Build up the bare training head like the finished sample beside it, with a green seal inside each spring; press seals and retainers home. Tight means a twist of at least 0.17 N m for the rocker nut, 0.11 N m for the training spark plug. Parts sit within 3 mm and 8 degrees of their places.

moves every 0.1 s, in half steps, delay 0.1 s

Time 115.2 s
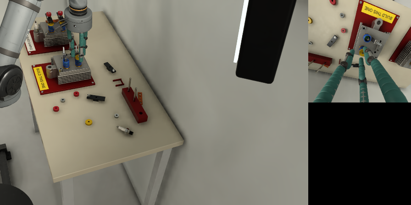C545 R456706511500600501400500509035e434607460

R529504406
R530510404
R531514406
R531520406
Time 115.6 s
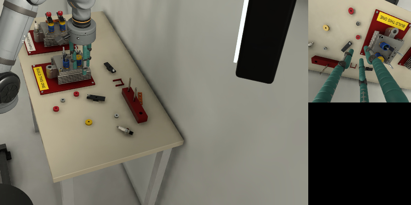C545 R462708491500600501400500509042e435603446

R529524406
R528530409
R529536411
R527546416
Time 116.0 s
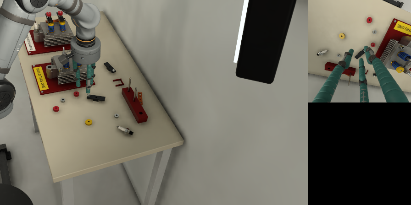C545 R468713471500600501400500509042e439602435

R526552425499500498500
R520558442
R514556460
R506550478
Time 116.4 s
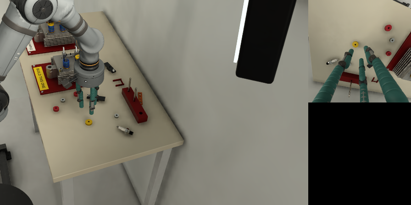C545 R473725457500600501400500508042e445607431

R503538490
R500520496e507518501
hold
R500500500
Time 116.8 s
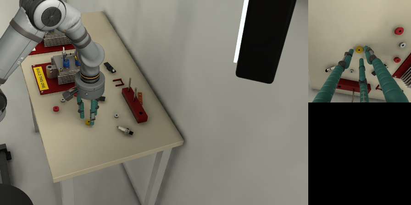C545 R474732454500600501400500509042e447610432

hold
hold
hold
R497510497
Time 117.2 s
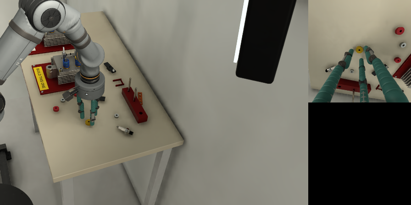C545 R474732454500600501400500509042e447610432

R495520493
R496524495
R499518498
R500510500
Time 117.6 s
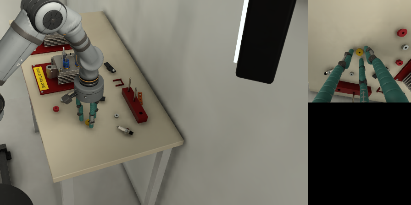C545 R473736454500600501400500509042e448612433

R500504500
hold
R500500500500500500475
hold
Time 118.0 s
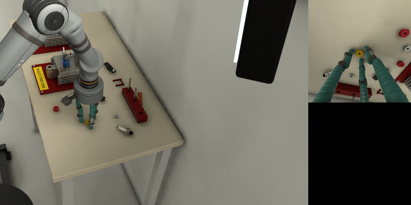C545 R473737453500600501400500509042e448613433

hold
hold
hold
hold
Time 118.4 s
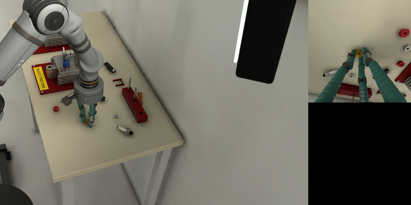C545 R473737454500600501400500509025e448613433

hold
hold
hold
hold
R500496500
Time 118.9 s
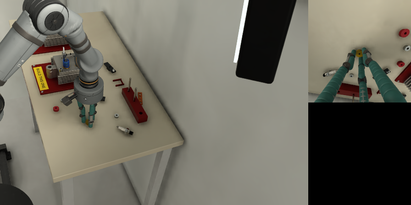C545 R473737454500600501400500509025e448613433

R500480500
R497464503
R491448514
R484440530
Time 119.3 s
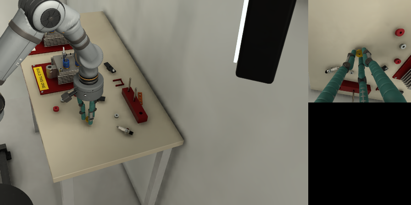C545 R472729455501600501400501509025e445608431

R474438549
R465440564
R458444573
R457450580
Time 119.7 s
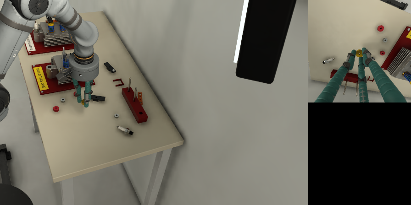C545 R466716467501600501400501509025e437602434

R455458582
R454462585
R452468586501500502500
R452472586
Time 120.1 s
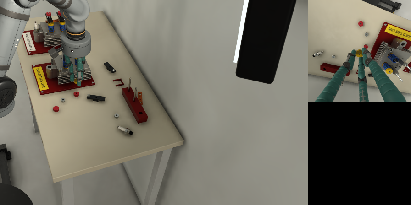C545 R457709483501600501400501509025e432600441

R452474586
R454478583
R458486577
R463492569
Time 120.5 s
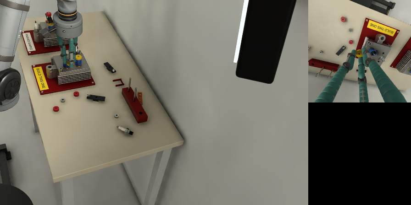C545 R446703503500600500400500509025e427601454

R471500552
R480506536
R490508519
R497508508
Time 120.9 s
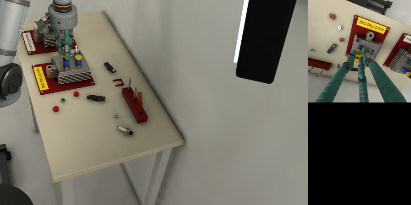C545 R442704512500600501400500509025e426603461

hold
hold
R500500500
hold
R500502500
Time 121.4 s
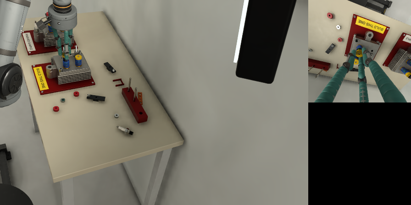C545 R442705512500600501400500509025e426603461

R500504500
R500506500
R500508500
R500512500
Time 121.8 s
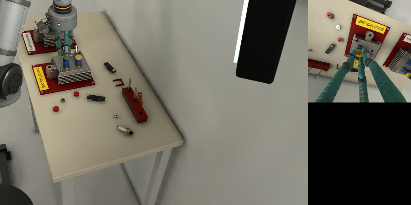C545 R442706512500600501400500509025e426604462

R500512500e503512501
R500512500
R502510499
R500510500
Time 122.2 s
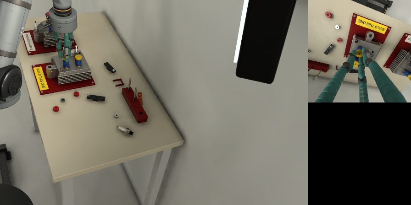C545 R442708512500600501400500509025e427606462

R500512500
R500512500
R500512500
R500516500
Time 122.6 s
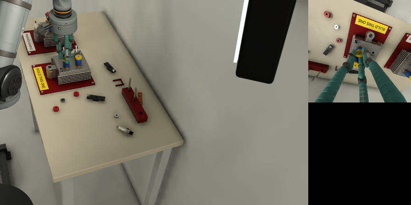C545 R442710512500600501400500509025e427606463

R500522500
R500526500
R500530500
R500532500
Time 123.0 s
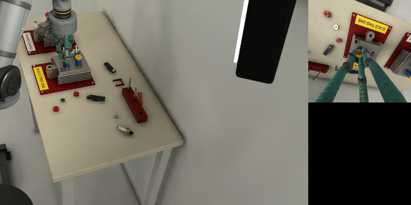C545 R442711512501600502400501509025e427606463

R500536500
R501502502
R501502502499500503490
hold
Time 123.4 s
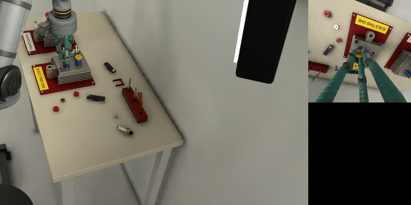C545 R442711512500600501400500509024e427606463

hold
hold
hold
R501500502500500500500
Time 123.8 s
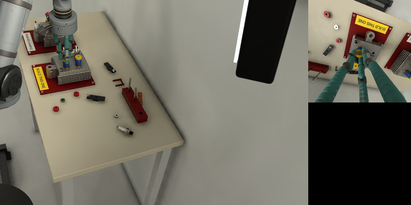C545 R442711512500600501400500509024e427606463

hold
hold
hold
R501500502500500500510
hold
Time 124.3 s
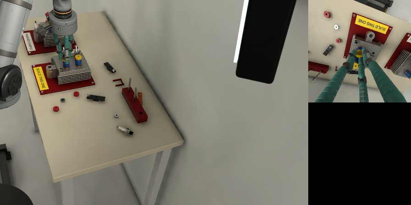C545 R442711512500600500400500509025e427606464

hold
hold
R501496497
R503478497
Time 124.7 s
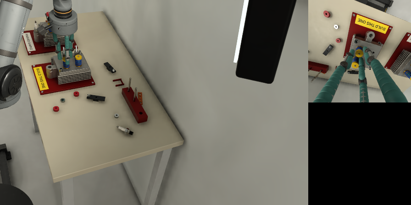C545 R442710512500600501400500509035e427606463

R515462494500508500500
R539454491501528502500
R564458487501546502503
R587468485500558500500
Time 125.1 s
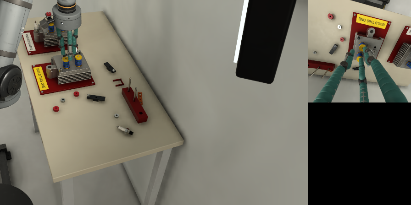C545 R450701510500600501404499528035e429604460

R599480484500564500500
R605488482500566500500
R606494479498566501500
R606500479500564500500
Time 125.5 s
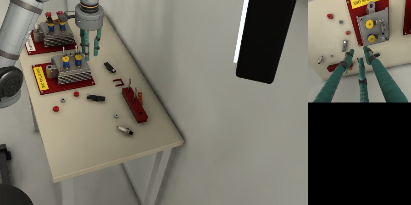C545 R471698506499600501428499569038e440607459

R607506481499564498500
R605510482499566498500
R605514482499566498500
R605518482501564497500
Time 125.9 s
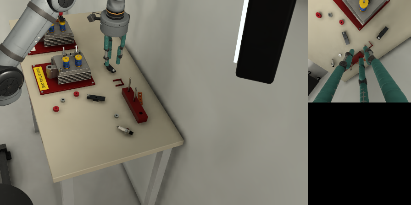C545 R494700502499600500469500595038e452615462

R605524482501564497500
R601532483502566499500
R595542486500566500500
R582558484499564498500
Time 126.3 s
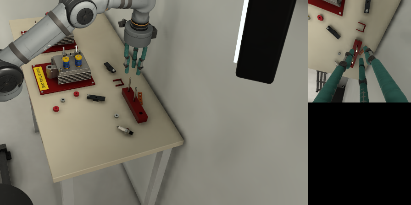C545 R515706497499600501518500598038e467630465

R565570489499556498500
R542576496501534497500
R520576503
R494500496498500505500
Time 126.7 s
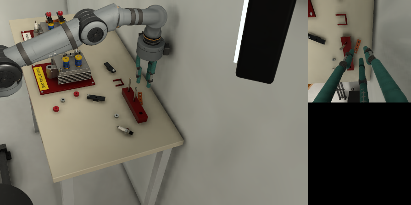C545 R524714496501600502542498591038e472641466

hold
hold
hold
hold
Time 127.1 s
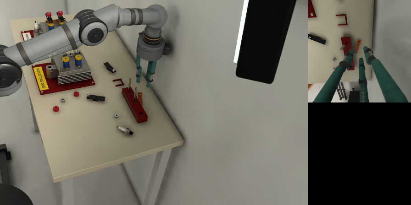C545 R524715496501600502543498590038e472642467

R494506496497498499497
R491510495500500496500
R486524493499500498500
R491536495
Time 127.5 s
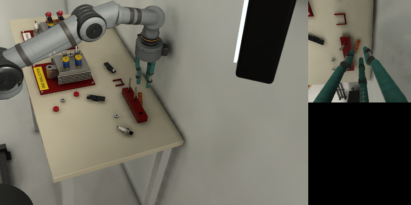C545 R523717495504600502543497590035e470637465

R496544501
R500544500500500504500
R499534498
R499522498499500503500
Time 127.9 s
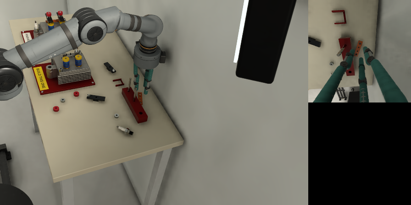C545 R522726495502600501543498590034e471639465

R498512501
hold
hold
hold
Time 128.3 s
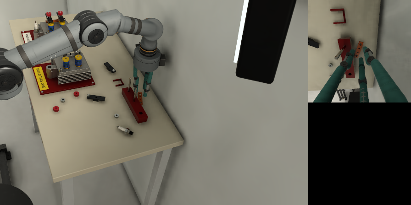C545 R522728495501600500543499590034e472642465

hold
R506500504501500497500
R509502505502502495500
R506506504
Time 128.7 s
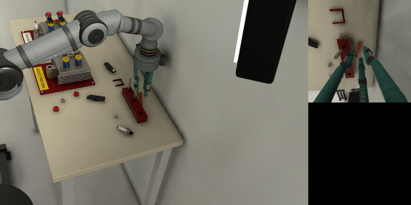C545 R523728496503600501544498590035e472641465

R503508501
R502512499
R502512499
R500512500
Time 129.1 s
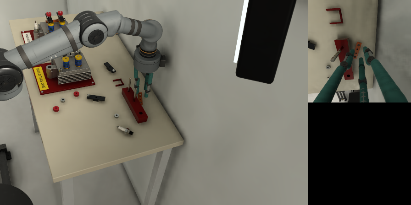C545 R524730496504600501544497590035e472642465

R500510500
R498512501
R500512500
R500512500
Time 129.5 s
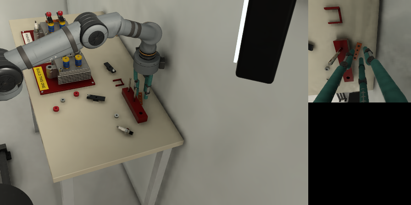C545 R523733496504600501544497590035e472643465

R500512500
R499508498
hold
hold
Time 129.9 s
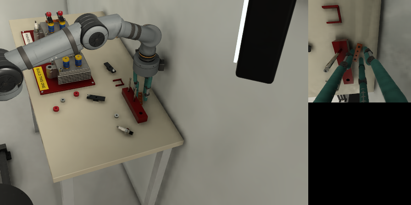C545 R523734495504600501544497590035e472644465

hold
hold
R501504502
R499506503
R498510501
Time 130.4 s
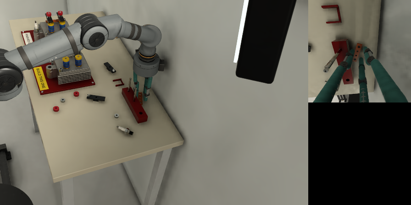C545 R523735496504600501544497590035e472645465

R500512500500500500486
hold
hold
hold
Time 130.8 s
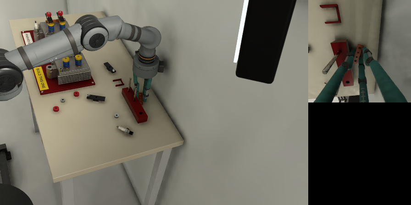C545 R523737496504600501544497590029e473645465

hold
hold
hold
hold
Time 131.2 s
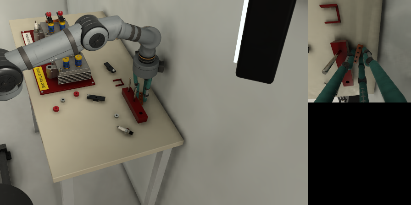C545 R523737496504600501544497590028e473645465

R500496500
R500486500
R497476499
R497464499501500497500
R498452501502500495500
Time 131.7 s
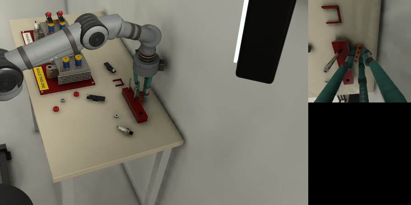C545 R523733496504600502544497590028e472641465

R496440501
R494430500500498500500
R486416501499482503500
R474406504498464501500
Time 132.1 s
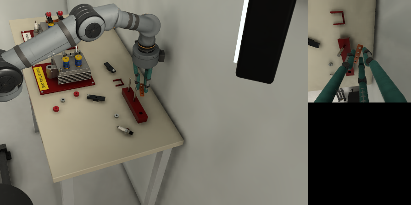C545 R522719496506600503542495591028e468632463

R455406512496450501500
R437414521496444501500
R421428529494440502500
R412440533494440502500
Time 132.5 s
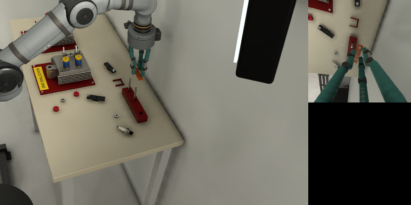C545 R512700499505600503506496600028e459619463

R405452536496440501500
R401462537497442503500
R400472540497442503500
R399480543497440503500
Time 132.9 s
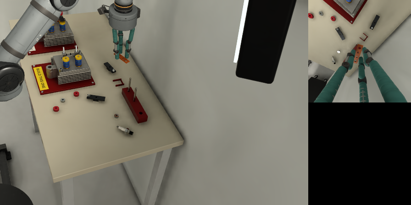C545 R492690507503600503464499593028e447610464

R396488542497440503500
R396492542499442503500
R396500542499442503500
R396506542499442503500
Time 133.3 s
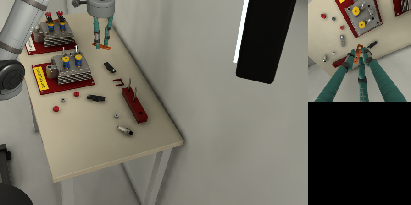C545 R470688516501600503427499568028e436605466

R399514543499442503500
R400524542499442503500
R406538540501442502500
R419554535501446502500e475518525
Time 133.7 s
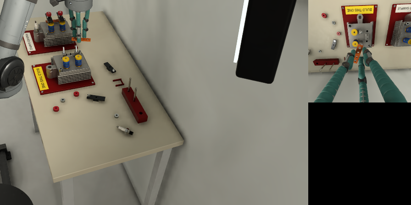C545 R449692525499600502405499531028e427605472

R448568521501464502500
R478576511501484502500
R495568504
R500552500
